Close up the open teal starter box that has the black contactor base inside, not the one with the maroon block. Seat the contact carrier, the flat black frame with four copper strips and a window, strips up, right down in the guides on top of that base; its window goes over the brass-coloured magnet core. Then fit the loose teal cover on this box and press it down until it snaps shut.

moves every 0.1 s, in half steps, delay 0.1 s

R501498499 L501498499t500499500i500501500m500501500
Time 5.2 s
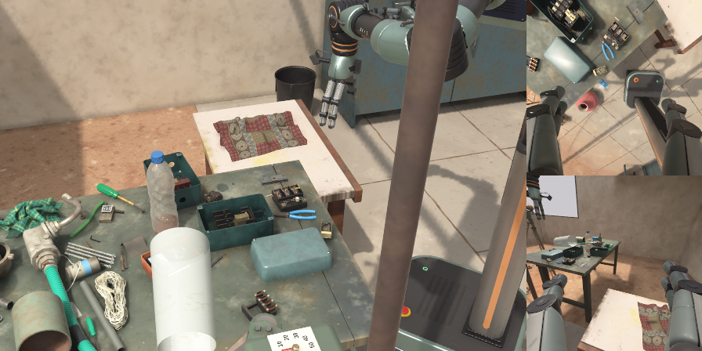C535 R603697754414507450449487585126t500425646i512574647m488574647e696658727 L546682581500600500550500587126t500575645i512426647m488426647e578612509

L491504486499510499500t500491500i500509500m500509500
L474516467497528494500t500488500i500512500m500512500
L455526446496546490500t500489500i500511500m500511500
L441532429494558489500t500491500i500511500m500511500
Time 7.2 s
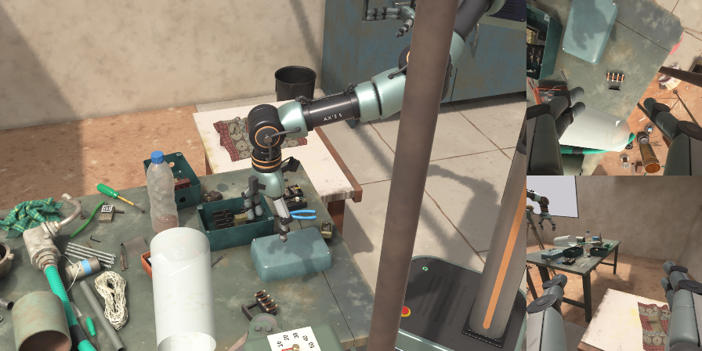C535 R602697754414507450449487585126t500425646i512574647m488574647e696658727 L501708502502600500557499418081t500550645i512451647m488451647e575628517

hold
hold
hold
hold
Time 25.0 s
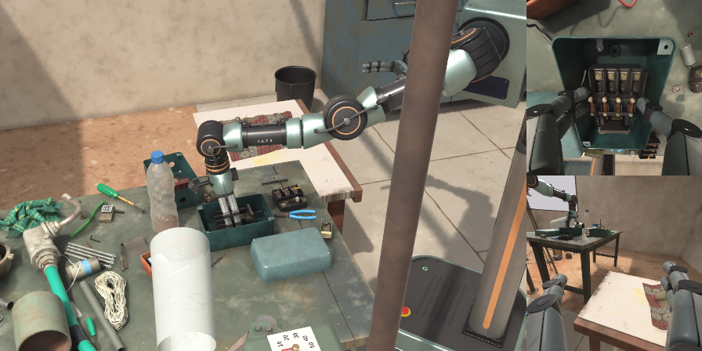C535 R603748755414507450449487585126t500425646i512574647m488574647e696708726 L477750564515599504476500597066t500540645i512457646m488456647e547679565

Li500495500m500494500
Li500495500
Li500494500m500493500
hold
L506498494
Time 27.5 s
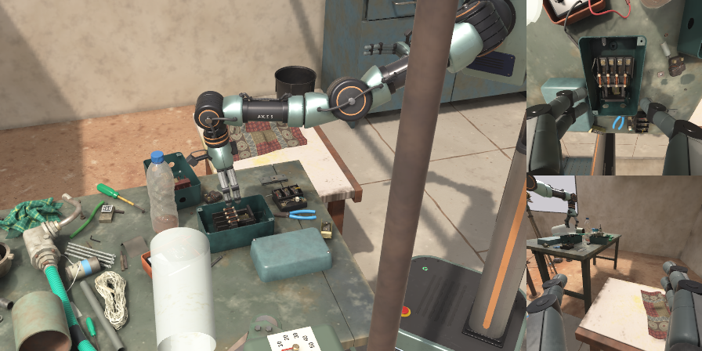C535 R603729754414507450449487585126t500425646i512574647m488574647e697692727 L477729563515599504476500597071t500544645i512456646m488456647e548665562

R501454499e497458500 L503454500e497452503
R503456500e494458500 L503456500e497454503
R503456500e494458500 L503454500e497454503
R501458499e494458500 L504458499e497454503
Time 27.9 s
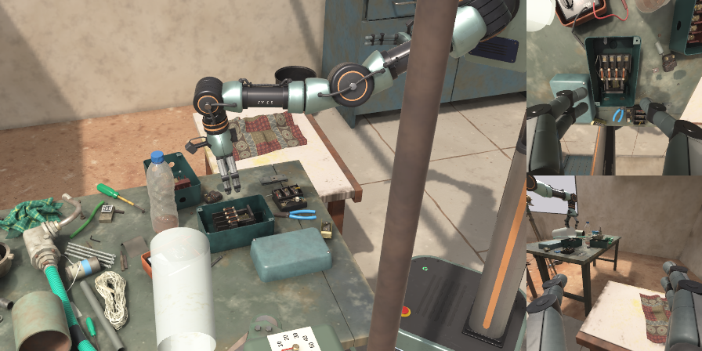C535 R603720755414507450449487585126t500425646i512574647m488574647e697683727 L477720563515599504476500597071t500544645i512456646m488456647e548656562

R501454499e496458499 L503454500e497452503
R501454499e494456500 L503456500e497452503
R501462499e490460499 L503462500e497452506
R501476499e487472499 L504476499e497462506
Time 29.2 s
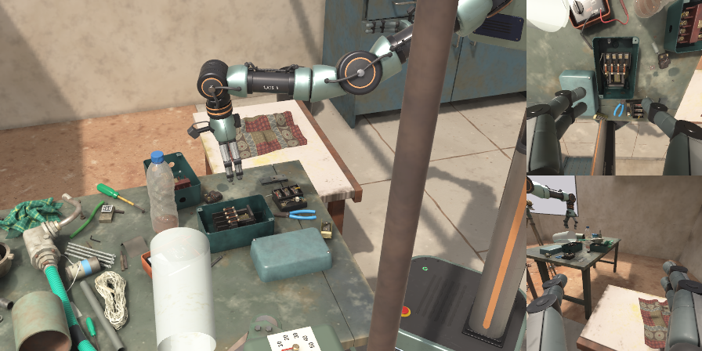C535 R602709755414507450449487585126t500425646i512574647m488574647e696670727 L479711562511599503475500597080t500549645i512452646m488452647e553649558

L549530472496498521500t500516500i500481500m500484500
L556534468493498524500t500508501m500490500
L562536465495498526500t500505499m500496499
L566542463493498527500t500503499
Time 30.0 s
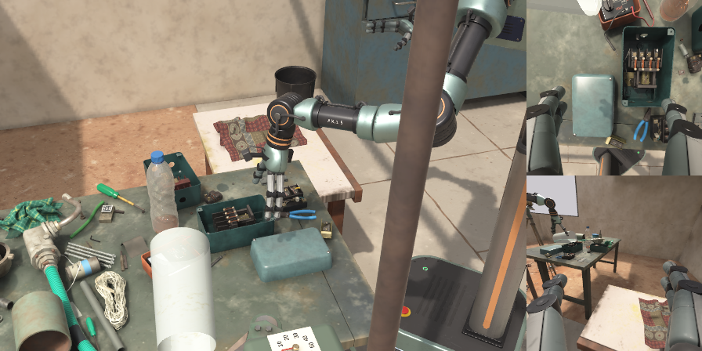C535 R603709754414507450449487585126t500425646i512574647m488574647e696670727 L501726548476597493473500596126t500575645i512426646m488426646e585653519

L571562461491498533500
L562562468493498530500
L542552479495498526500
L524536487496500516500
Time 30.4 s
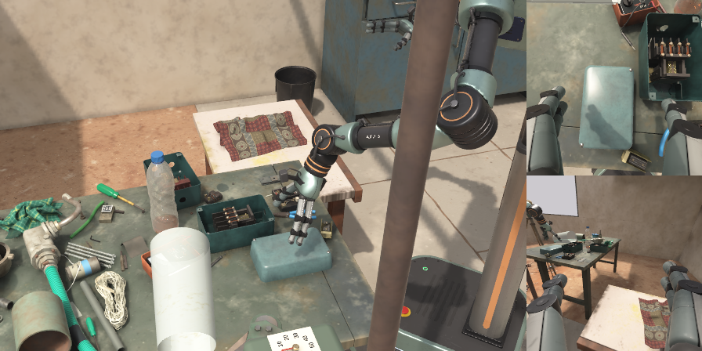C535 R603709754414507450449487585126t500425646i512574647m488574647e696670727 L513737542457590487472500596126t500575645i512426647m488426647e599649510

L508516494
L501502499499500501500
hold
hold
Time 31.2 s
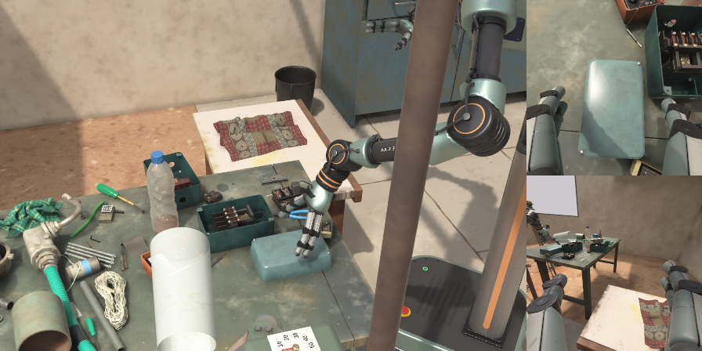C535 R603709754414507450449487585126t500425646i512574647m488574647e696670727 L517746539449585485472500596126t500575645i512426647m488426647e605655513

L503552500
L501542499
L500530500
L503514500
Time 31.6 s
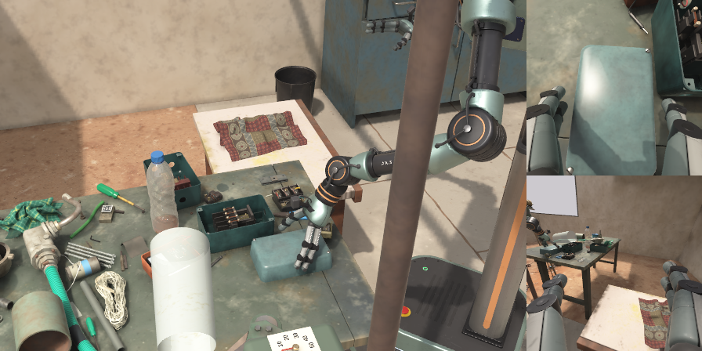C535 R603709754414507450449487585126t500425646i512574647m488574647e696670727 L517756539449585485472500596126t500575645i512426647m488426647e609665520

hold
hold
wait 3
L500500500
hold
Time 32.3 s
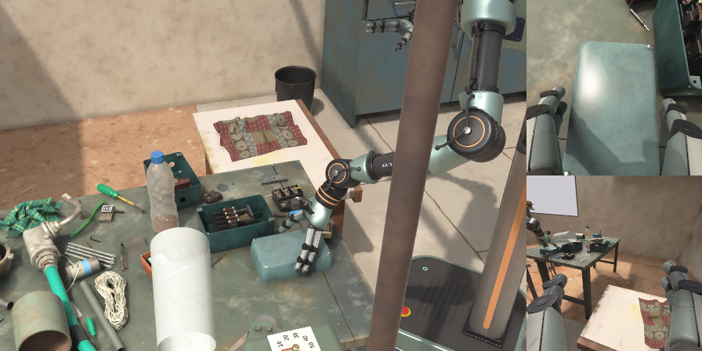C535 R603709754414507450449487585126t500425646i512574647m488574647e696670727 L517757540449585485472500596126t500575645i512426647m488426646e609666522

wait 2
Lt500494500i500505500
hold
Lt500495500i500505500
Lt500497502i500503501m500505502
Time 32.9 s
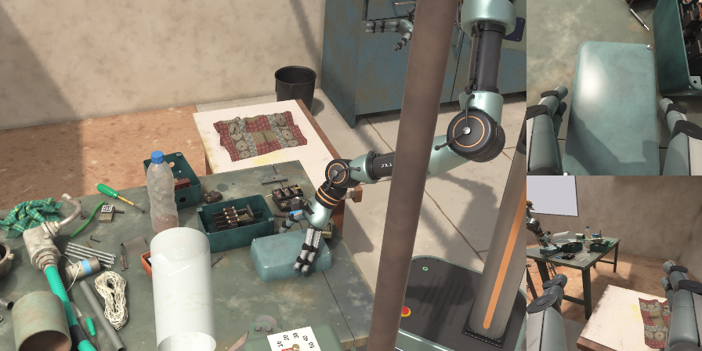C535 R603709754414507450449487585126t500425646i512574647m488574647e696670727 L517757540449585485472500596126t500571645i512430646m488425646e609666522

Lt500486505i500511504m500514505
Lt500474505i500520505m500522506
L500490500t500470504i500523505m500524506
L500476500i500523504
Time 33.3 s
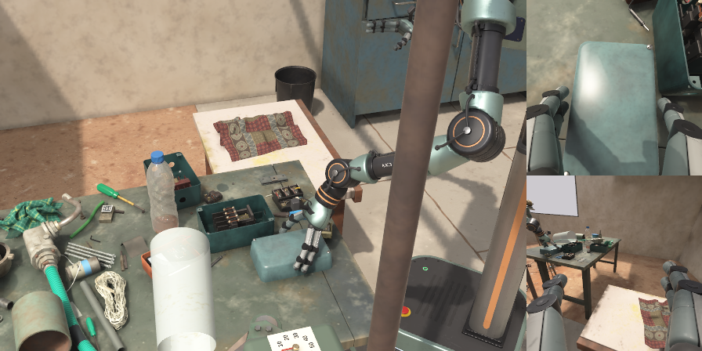C535 R603709754414507450449487585126t500425646i512574647m488574647e696670727 L517757540449585485472500596122t500569647i512431647m488428647e609666522

L499456499i500524504
L501436499
R504498499 L499418501
L492408506500498500500
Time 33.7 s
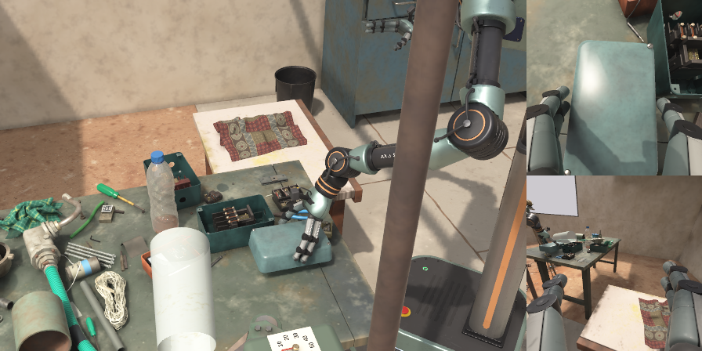C535 R602709754414507450449487585126t500425646i512574647m488574647e696670727 L516748540449585485472500596121t500568646i512431647m488429648e607660516

L472416520
L447438538500498500500
L426462551
L416480558500498500500
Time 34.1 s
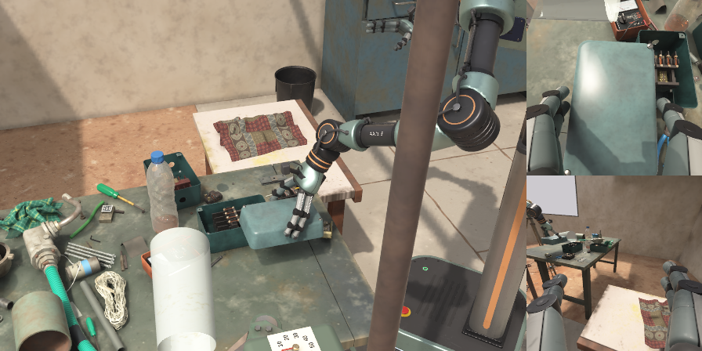C535 R603709754414507450449487585126t500425646i512574647m488574647e696670727 L509733545449585484471500596121t500568646i512431647m488429648e599650511

L416492561
L420498559501498501500
L427500552
L436502546
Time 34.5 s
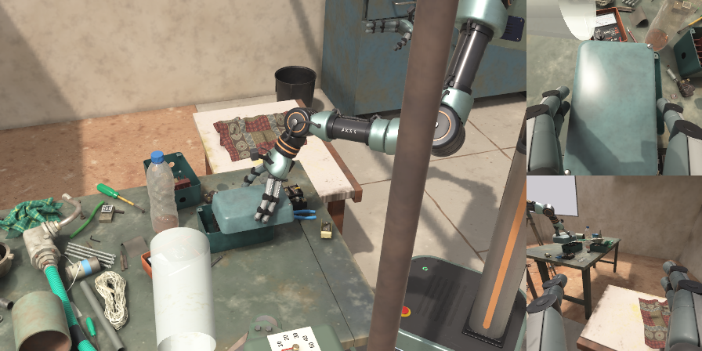C535 R602709754414507450449487585126t500425646i512574647m488574647e696670727 L491732557450585484469499595121t500568646i512431647m488430648e592667530

L450504538499498501500
L464508526
L480508514
hold
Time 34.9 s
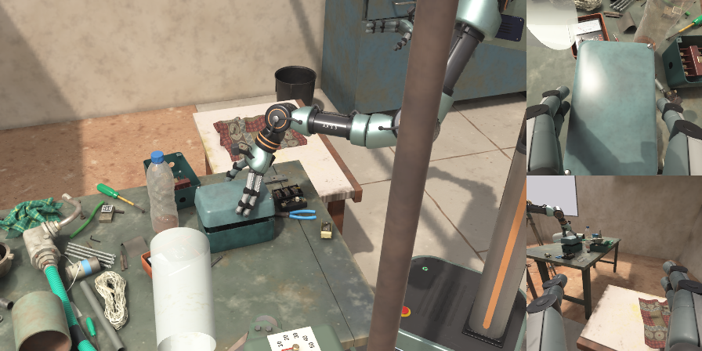C535 R602709754414507450449487585126t500425646i512574647m488574647e696670727 L481734564450585483469500595121t500568646i512431647m488430648e584673545

hold
hold
hold
hold
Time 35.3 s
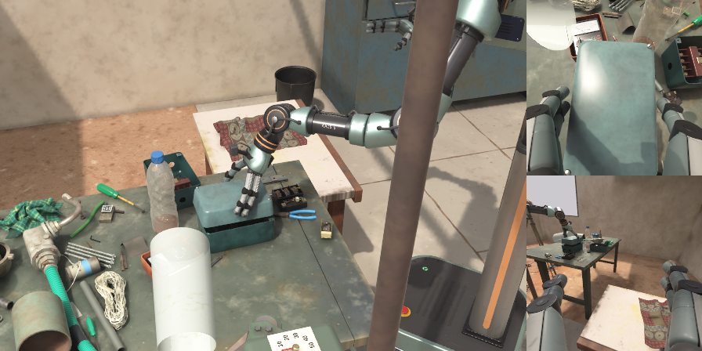C535 R603709754414507450449487585126t500425646i512574647m488574647e696670727 L480735565450585483468500595121t500568646i512431647m488430648e584674547

L499504501497502492500
L497512503493502485500
L499514501i500525505m500519505
L503512500499500496500
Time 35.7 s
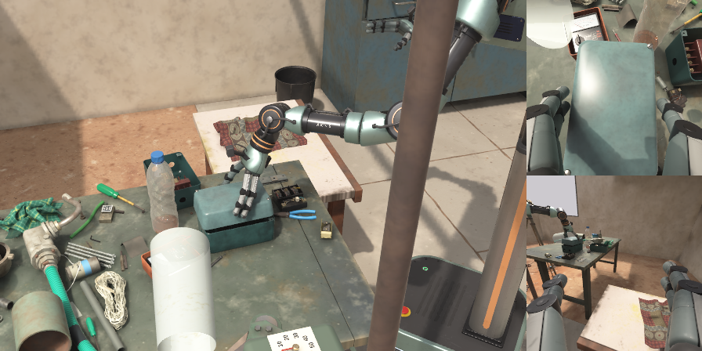C535 R603709754414507450449487585126t500425646i512574647m488574647e696670727 L480737565455587481470505595121t500568646i512431647m488430648e581673550

L507506498
L508502497
L508502494501500501500
L507502496501500504500
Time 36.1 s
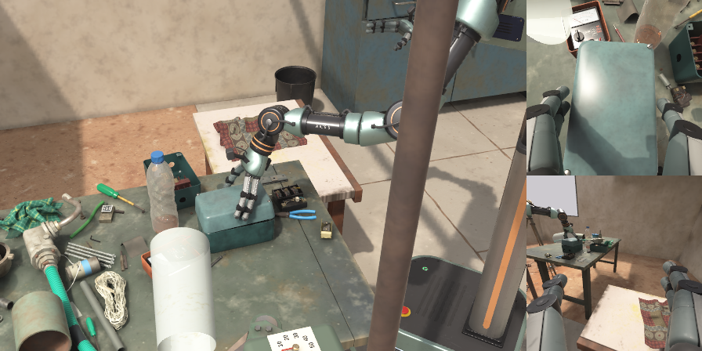C535 R603709754414507450449487585126t500425646i512574647m488574647e696670727 L481739565456588481470505595121t500568646i512431648m488429648e581674551

L506502497504500507500
L504502499506500508500
L503500497
hold
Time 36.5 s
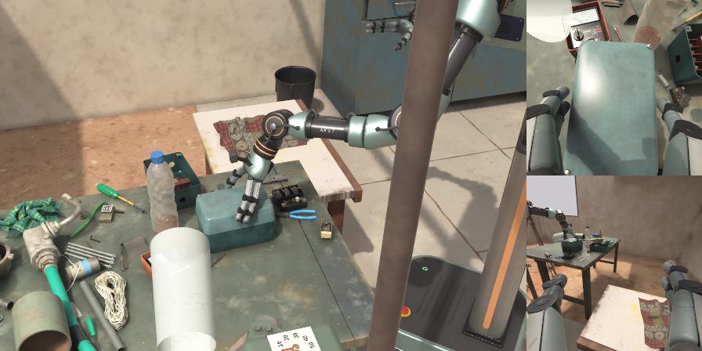C535 R603709754414507450449487585126t500425646i512574647m488574647e696670727 L481740564452586484469501595121t500568646i512431648m488429648e583674549

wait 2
L503500500
L503506500
L503510500
L501510499
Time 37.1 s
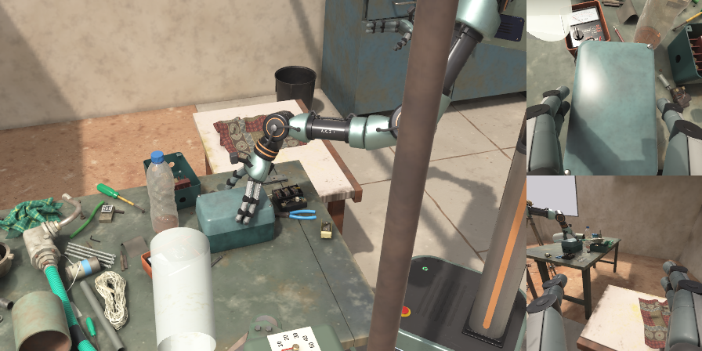C535 R603709754414507450449487585126t500425646i512574647m488574647e696670727 L481741564452586484469501595121t500568646i512431648m488429648e583674549

L501514499
L501516499
L501516499
hold
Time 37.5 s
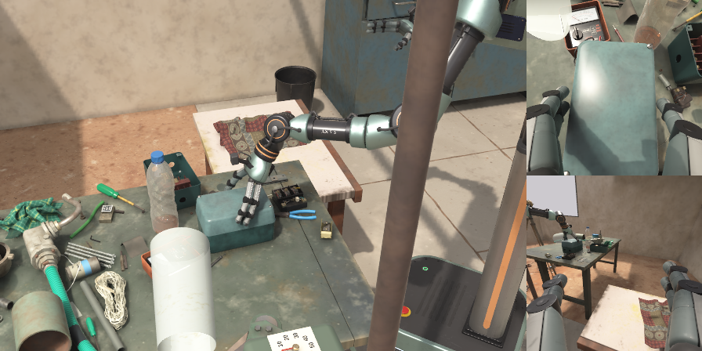C535 R603709755414507450449487585126t500425646i512574647m488574647e696670727 L481741564451586484470501595121t500568646i512431647m488429647e583674550

L503508497
L503500497
L501496499
L501492499
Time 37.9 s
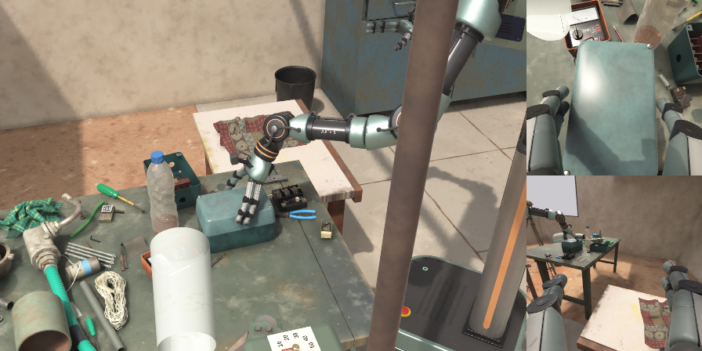C535 R603709755414507450449487585126t500425646i512574647m488574647e696670727 L481741564452586484469501595121t500568646i512431647m488429647e583674550

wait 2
Lt500479504i500519504m500515504
Lt500493502i500506502m500505502
Lt500501500i500499500m500499500
Lt500502500i500498500
Lt500502500
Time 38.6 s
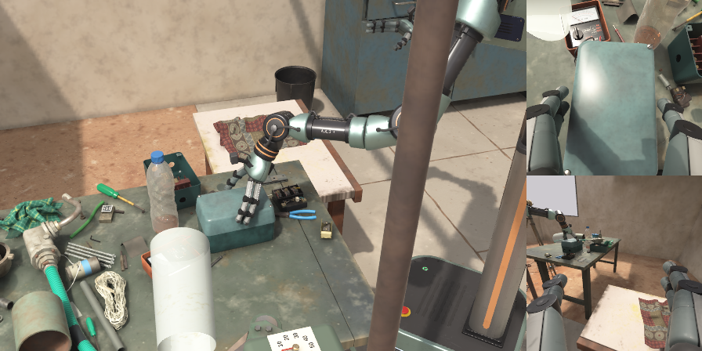C535 R603709754414507450449487585126t500425646i512574647m488574647e696670727 L481740564452586484469501595124t500570646i512430647m488428647e583674549

hold
hold
Lm500502501
L504496499
L508480500
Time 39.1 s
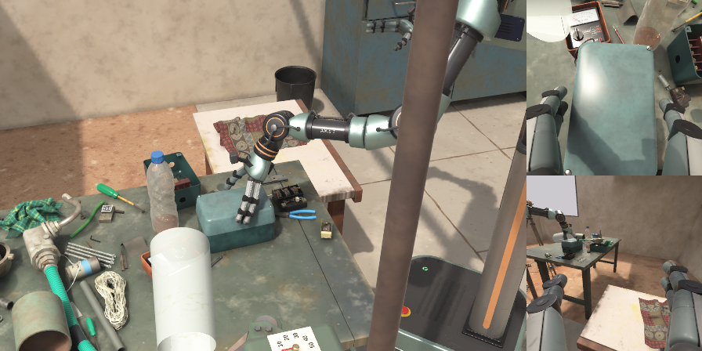C535 R603709754414507450449487585126t500425646i512574647m488574647e696670727 L481740564452586484469501595126t500572646i512428647m488427647e583674549

L514456503m500503501
L524430507
L536414509t500502500i500499500m500501500
L545410513m500498499
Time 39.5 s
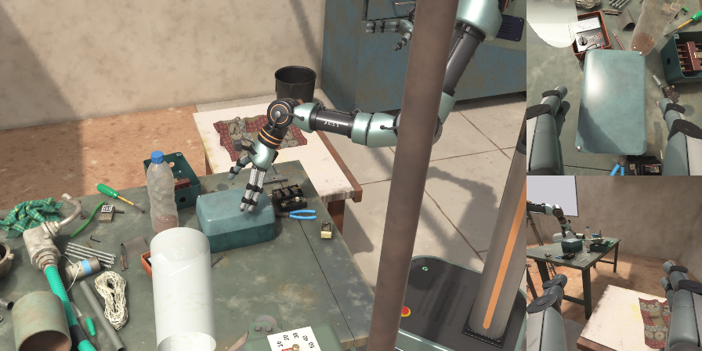C535 R603709754414507450449487585126t500425646i512574647m488574647e696670727 L484732565452586484470501595126t500572646i512429647m488429648e585673544

L550410515t500502500i500498500m500497499
L545422513i500499499m500497499
L537440511
L523466505t500501500
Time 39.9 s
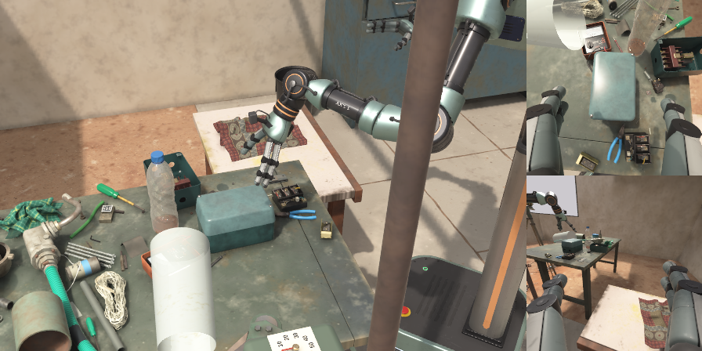C535 R603709754414507450449487585126t500425646i512574647m488574647e696670727 L494713569451586484470501595126t500574646i512427647m488427647e587668534

Li500499500
hold
hold
L501498499
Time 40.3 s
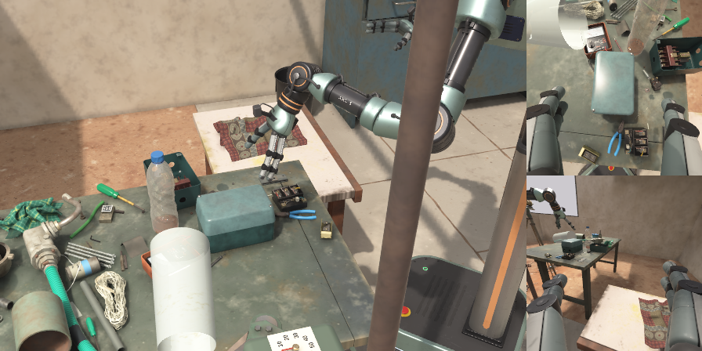C535 R603709754414507450449487585126t500425646i512574647m488574647e696670727 L495710569452586484469501595126t500575646i512426647m488427647e587666531

hold
hold
hold
hold
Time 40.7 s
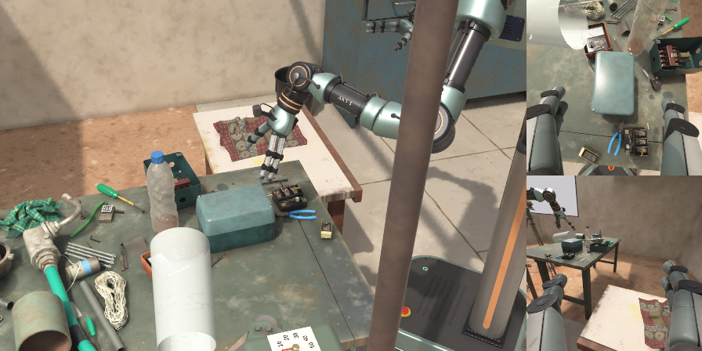C535 R603709754414507450449487585126t500425646i512574647m488574647e696670727 L495710569452586484469501595126t500575646i512426647m488427647e587666531

hold
hold
hold
hold
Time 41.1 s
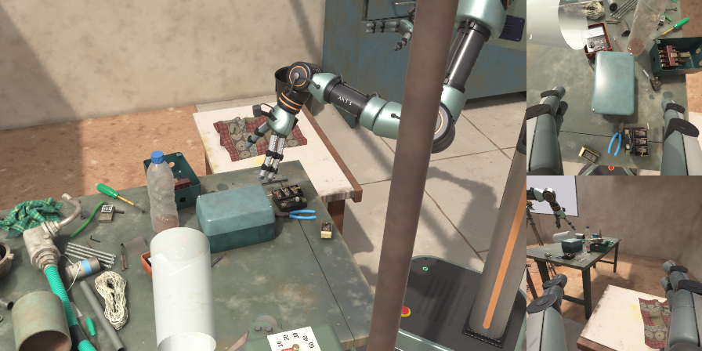C535 R603709754414507450449487585126t500425646i512574647m488574647e696670727 L495710569452586484469501595126t500575646i512426647m488427647e587666531

done
